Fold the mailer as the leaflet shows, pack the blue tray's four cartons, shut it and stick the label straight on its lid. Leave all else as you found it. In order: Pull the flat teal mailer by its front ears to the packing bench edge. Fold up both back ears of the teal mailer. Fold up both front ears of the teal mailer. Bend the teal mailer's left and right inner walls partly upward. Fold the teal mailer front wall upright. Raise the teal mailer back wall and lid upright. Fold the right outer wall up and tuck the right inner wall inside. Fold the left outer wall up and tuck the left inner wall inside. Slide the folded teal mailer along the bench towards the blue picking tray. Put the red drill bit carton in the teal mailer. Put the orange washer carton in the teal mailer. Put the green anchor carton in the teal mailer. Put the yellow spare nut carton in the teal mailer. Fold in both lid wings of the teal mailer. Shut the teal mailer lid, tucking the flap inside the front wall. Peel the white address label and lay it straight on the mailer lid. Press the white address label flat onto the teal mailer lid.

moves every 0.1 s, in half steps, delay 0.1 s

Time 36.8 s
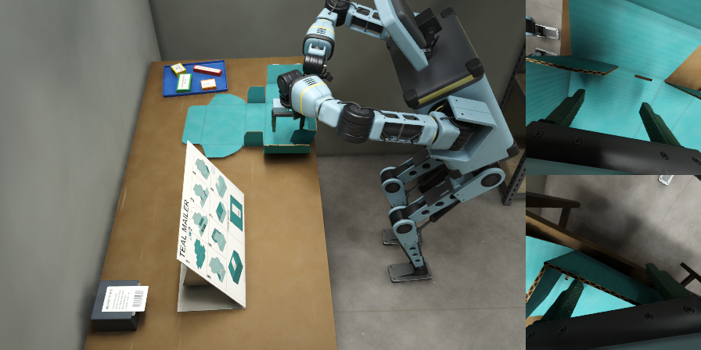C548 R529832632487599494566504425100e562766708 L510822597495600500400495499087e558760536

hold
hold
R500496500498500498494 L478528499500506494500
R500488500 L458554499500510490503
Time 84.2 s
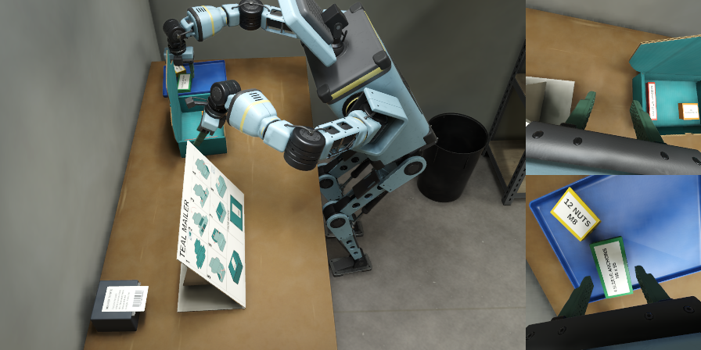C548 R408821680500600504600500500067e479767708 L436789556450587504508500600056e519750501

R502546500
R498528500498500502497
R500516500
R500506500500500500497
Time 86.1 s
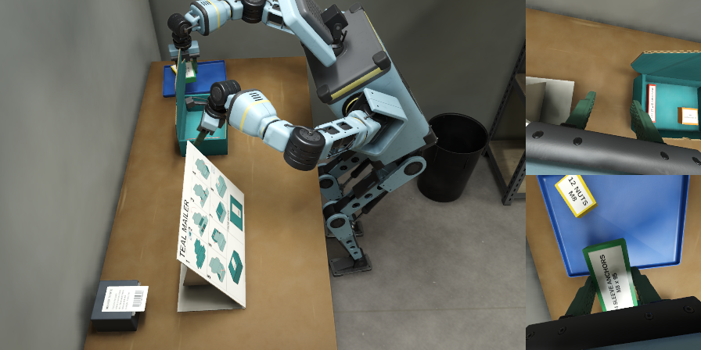C548 R416809671499600503596500527054e481762711 L436789556450587504508500600056e519750501

R566466412500430500500
R550474403500430500500e495480470
R531482393500430500500e485484444
R513490386500430500500e480496425
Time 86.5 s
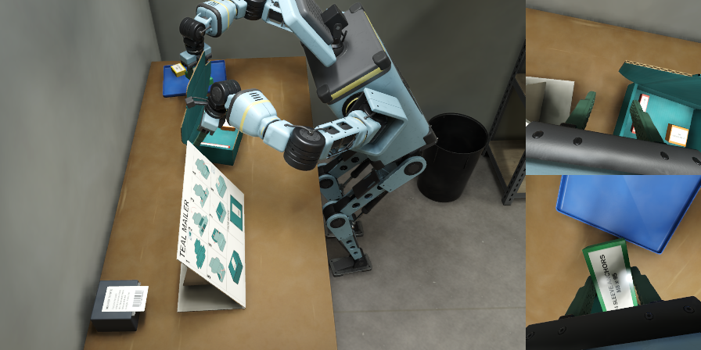C548 R428804654497600503575500566054e482758710 L436789556450587504508500600056e519750501

R503496386500430500500e478500411
R499500386500432500500
R499500386500432500500
R499510388500432500500
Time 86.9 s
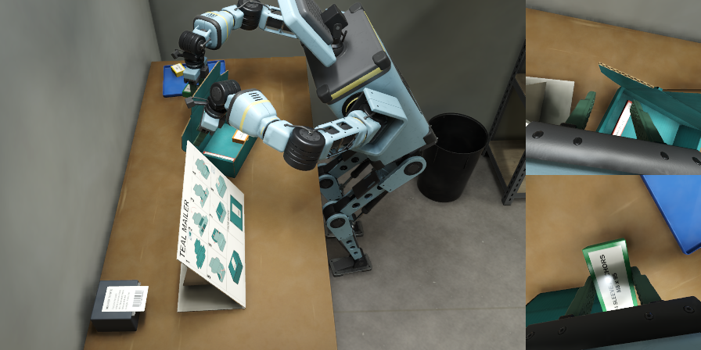C548 R430803627497600500525500597054e478757692 L436789556450587504508500600056e519750501

R499528398500438502500
R500568430502462502500
R499600466
R498602492
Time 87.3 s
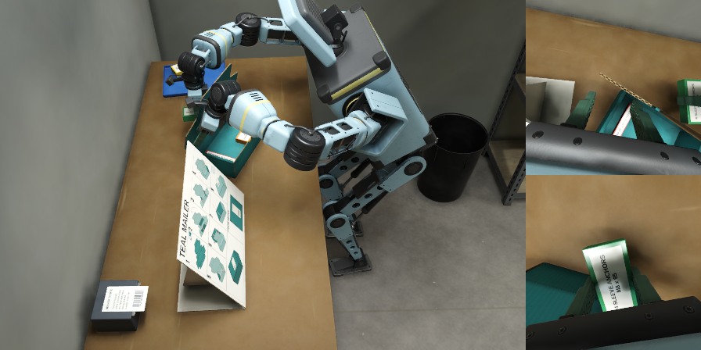C548 R430813608497600500489500599054e476762673 L436790556450587504508500600056e519750501

R500584500
R500558500
R500538500
R500520502
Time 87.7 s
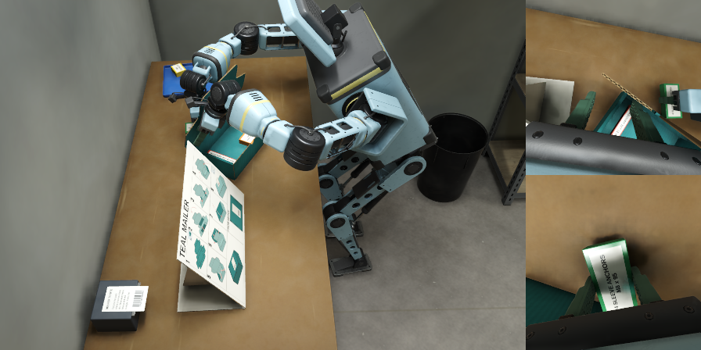C548 R430829608498600499489501599054e475772673 L436790556450587504509500600056e519750501

R500510502502500504510
R498502502
hold
hold
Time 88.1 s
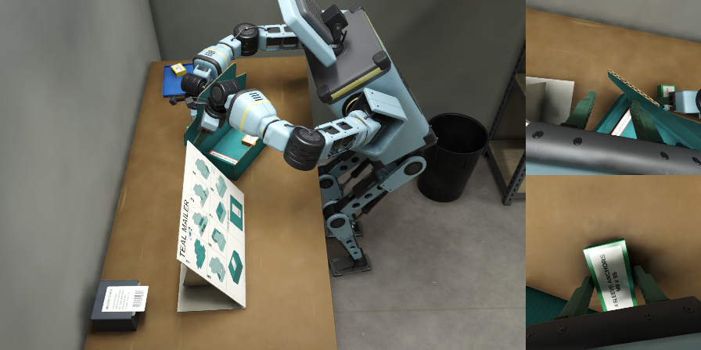C548 R430831608497600499489500599064e475773673 L436789556450587504508500600056e519750501

hold
hold
R500500500500502502497 L504508502498510498500
L506518504496520492497
R500500500500500500497 L510528504496526488500
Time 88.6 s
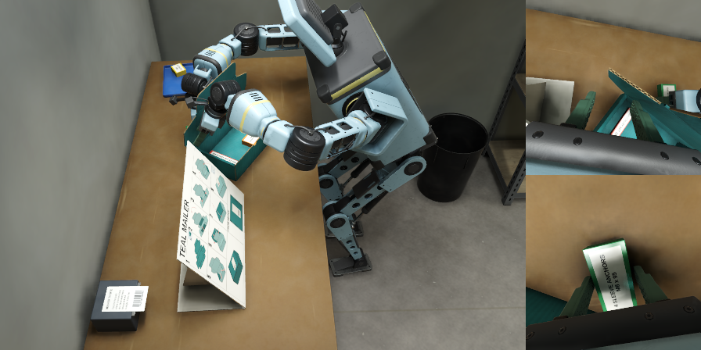C548 R430831608497600499489500599063e475773673 L436790557451587505511500599056e519751501

R500500500502500500497 L512534506496532486497
R500502500502500500497 L514536506494534484500
R500500500500500502497 L514536506494534484497
R500498500500500502497 L512538506494534484500
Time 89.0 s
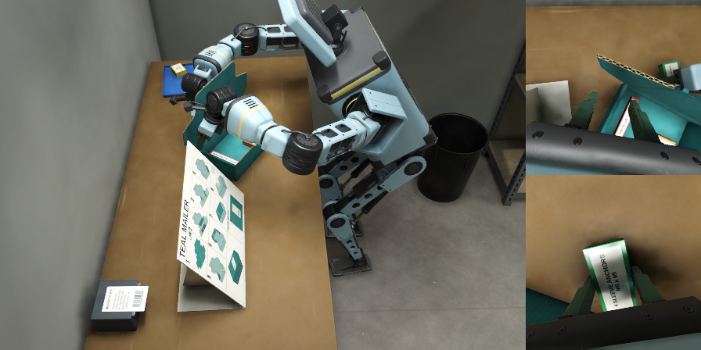C548 R430831608497600500489500599057e475773673 L438796558461591511530501595050e517754501

R498492504500500500497 L510542504494532486497e488512508
R486474520 L508552502496520492500
R475454541500502502497 L506562500500506496496
R476440573e501462556 L504568500
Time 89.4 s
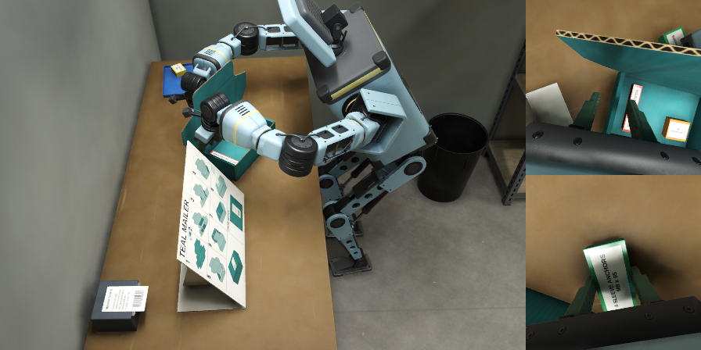C548 R429830609497600499489500599054e475772674 L441805559474595515552500586044e514758502

R484440600 L502570500500500500500
R493446616 L500570502
R503454620 L500568500500500500497
R507458624 L502556500
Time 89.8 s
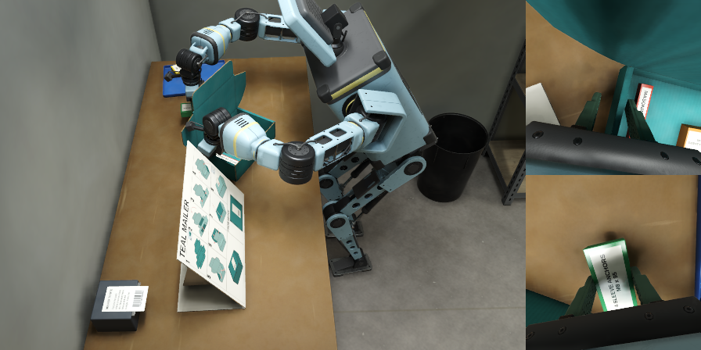C548 R425817629496600499490500599054e476765690 L441821559475596516553500585040e513765501

R509460620 L502538500
R517462620 L500520500
R525466621e544486597 L500508500500500502497
R535472621e550492595 Le498494498
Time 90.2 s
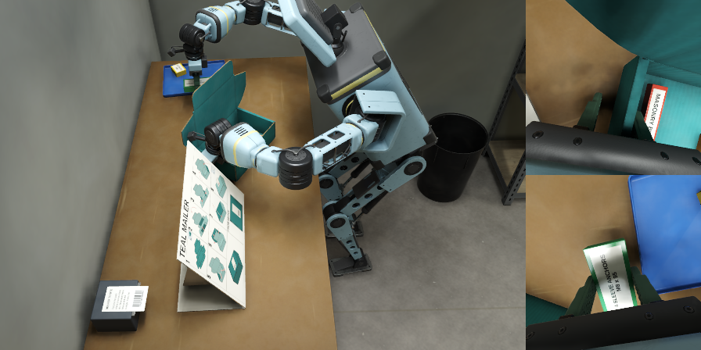C548 R426809655496600499490500599054e482763713 L441830559476596516553500585037e513769500

R537476617e554496589 L500500500500500500497
R532480595e548500571
R522486567e535502547 L502500500500500500497
R511492532e517502522 L500500498
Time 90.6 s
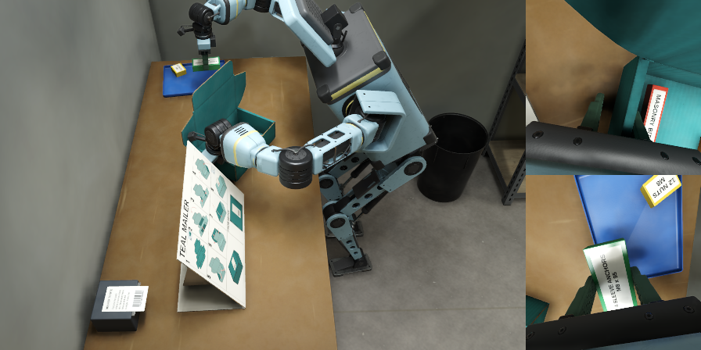C548 R433804680496600499490500599054e493762732 L441831559475596516553500585031e513768501

R504496512e508498508 L500500498500500500497
hold
L500500500500500500497
hold
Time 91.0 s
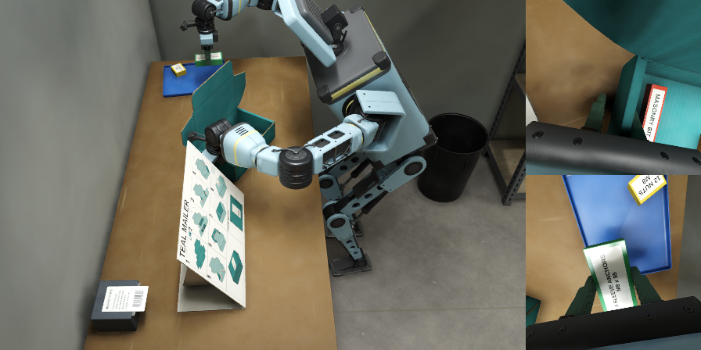C548 R435803684496600499490500599054e495762735 L441831559475596516553500585025e513768500

L500500500500500500497
hold
L500500498500498500497
hold
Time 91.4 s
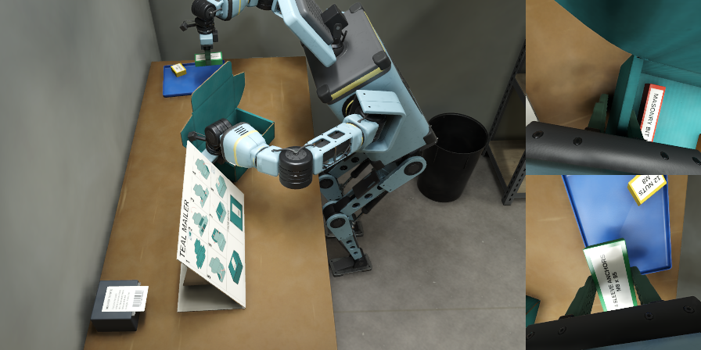C548 R435803684496600499490500599054e495762735 L441831559475596516553500585019e513768500

L500500498500500500497
hold
L500500500500500500497
hold
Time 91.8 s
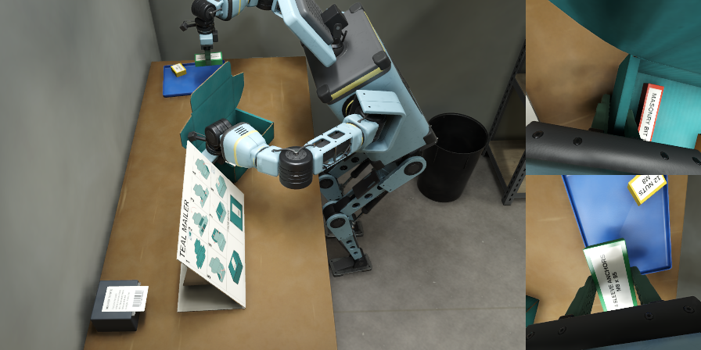C548 R435803684496600499490500599054e495762735 L441830559475596516553500585013e513768500

L500500500500500500495
L498496502500498500495
L494492506500494500495
L488492512500486498500
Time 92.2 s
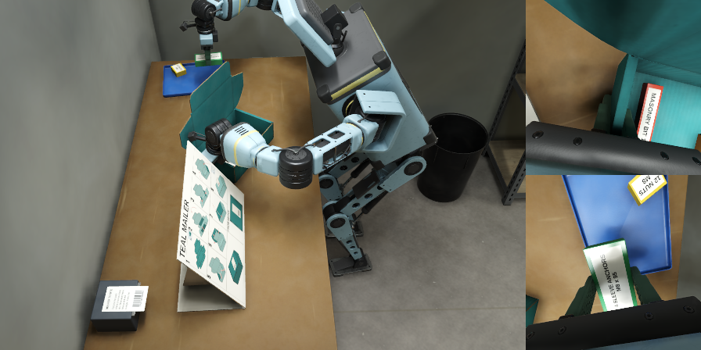C548 R435803684496600500490500599054e495762735 L441830559475596515552500585009e513768501

L484494518502478498500
L481496526502472498500
L479496529502466498500
L477498535502464498500
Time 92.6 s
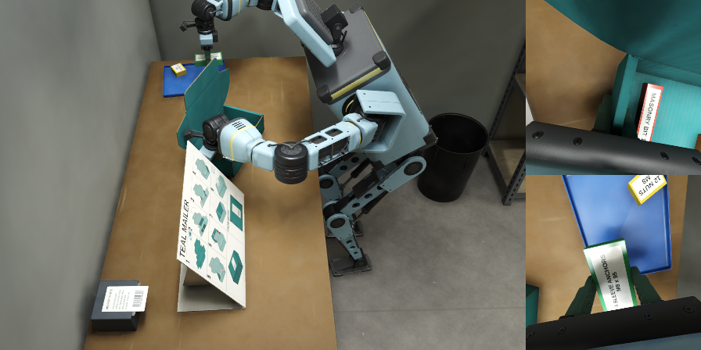C548 R435803684496600500490500599054e495762735 L438830562473596511538501592009e509767505

L475498539502462500500
L477498543502462500500
L479498545502464500500
L483498542502468498500
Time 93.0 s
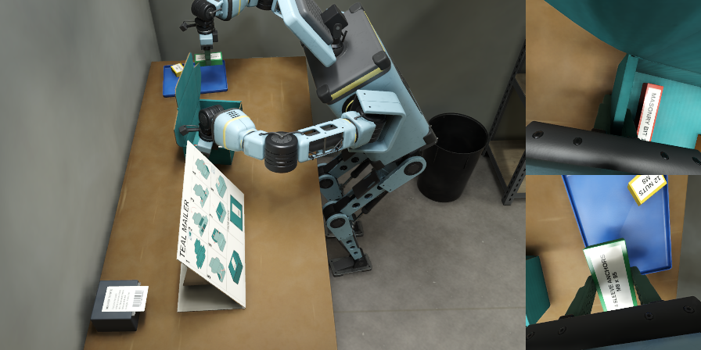C548 R435803684496600500490500599054e495762735 L432829570471596502510501599009e502765515

L487500536502474498500
L491502526502482500500
L494504518502488500500e491498522
L496504508504494500500e498496508
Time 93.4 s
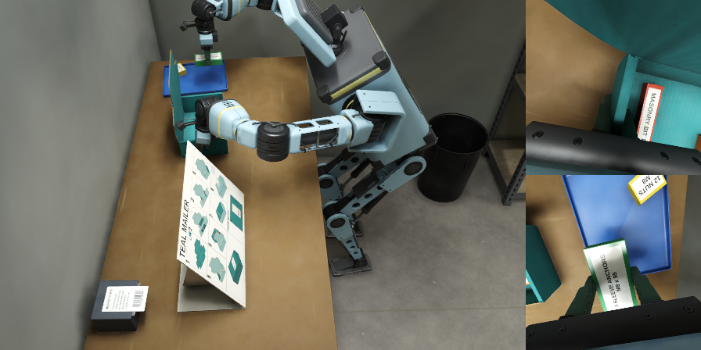C548 R435803684496600500490500599054e495762735 L429830578471596496490501599009e497765525

L498504502502498500525
hold
L502500500
L502464500
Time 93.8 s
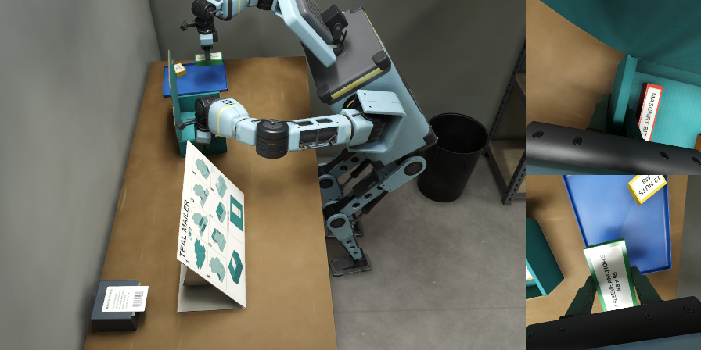C548 R435803684496600499490500599054e495762735 L428830579471596495487501599017e497765527

L500420500500500500522
L500396496
L504398490500502500500
L507404470500508508500
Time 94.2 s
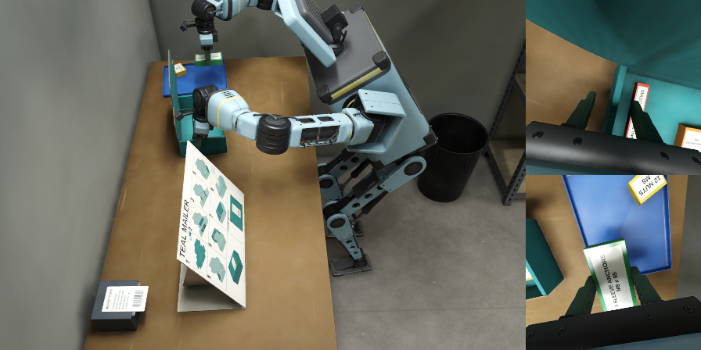C548 R435803684496600499490500599054e495762735 L428817579471596496487500599056e498759526

L509414448500516516500
L516430426501522522500
L518442418501524524500e566486408
L516456428499520522500
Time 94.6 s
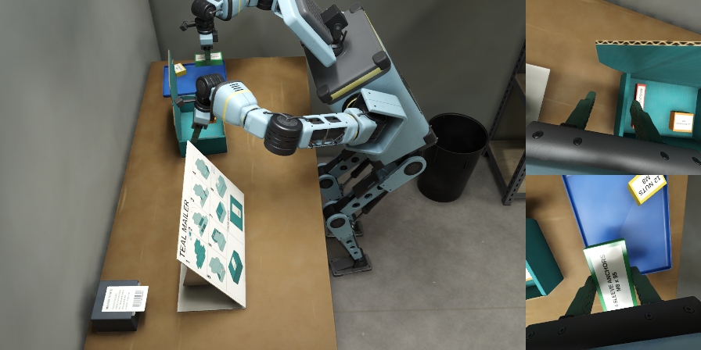C548 R435803684496600499490500599054e495762735 L430800571463593499495500600056e507752515

L511468446500516516500
L505482470500510510500
hold
L500500500
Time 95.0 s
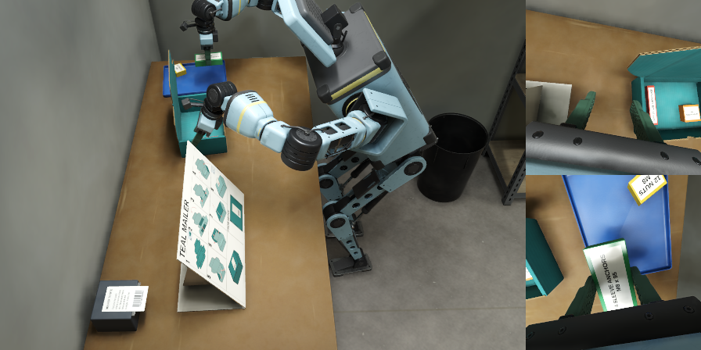C548 R435803684496600499490500599054e495762735 L433791557450587505510500600056e517752502

hold
R500498496
R501496474500498502500
R499494444500498506500
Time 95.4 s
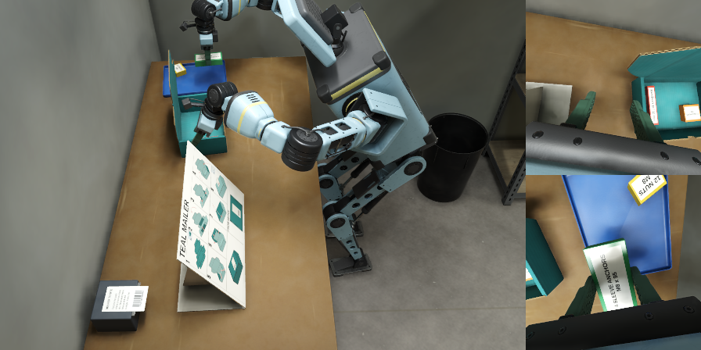C548 R435803684496600499490500599054e495762735 L433791557450586505510500599056e517752502

R498492410500498512500
R497490386500498514500
R495492376498498512500e462482431
R493494374e460480417
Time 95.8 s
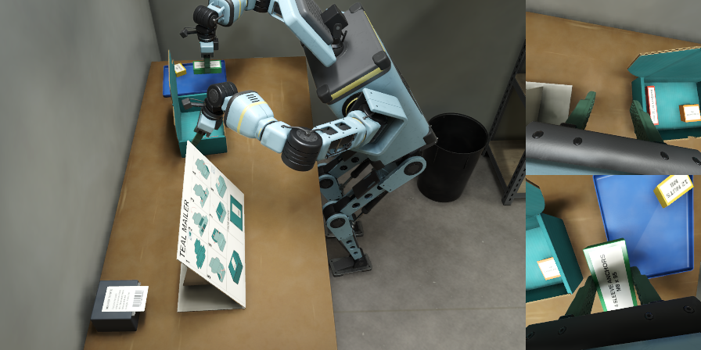C548 R434802666489599499488500599054e489760726 L433791557450586505510500599056e517752502

R491496376500500504500e460482405
R487496378
R487498378
R487498376
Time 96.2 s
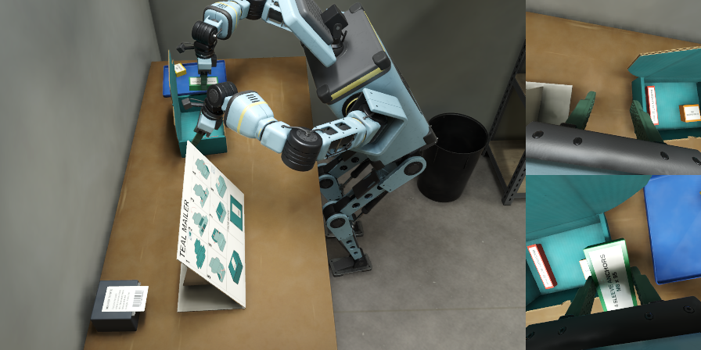C548 R433802639486599499488499599054e481757706 L433791557450586505510500599056e517752502

R487510380498500502500
R487526388
R490560420500500498500
R495596458502498494500
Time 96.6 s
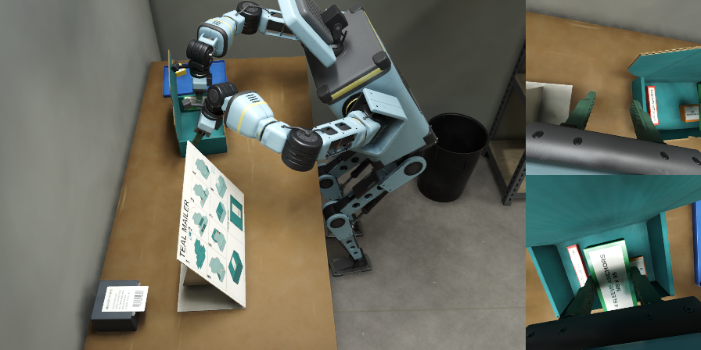C548 R430804614485599498488500599054e477758682 L433791557450586505510500599056e517752502

R498602490500500492500
R498586502500500492500
R500560502500500492500
R502544500500500490500
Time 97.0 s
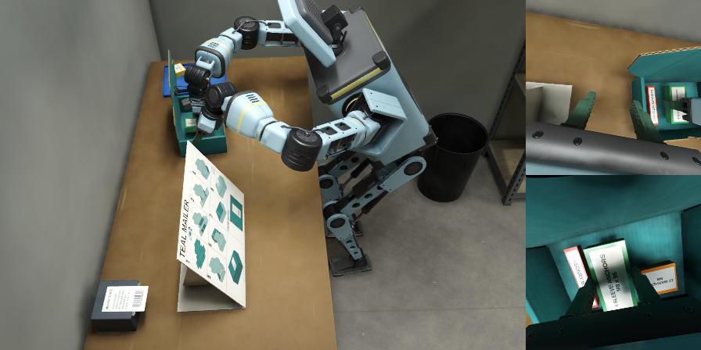C548 R430824608491600499488500599054e475769676 L433791557450586505510500599056e517752502

R500524500500500492500
R500512502500500496509
R500506502
R500506502502500498500 L500500500
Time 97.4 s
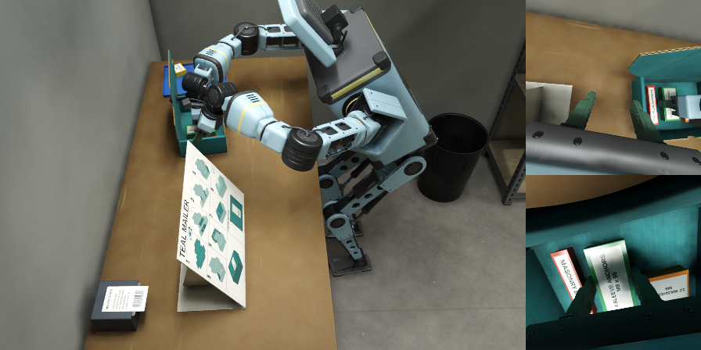C548 R430830608496600499488500599058e475773674 L433791557450586505510500599056e517752502

hold
hold
hold
R500468500e502478498
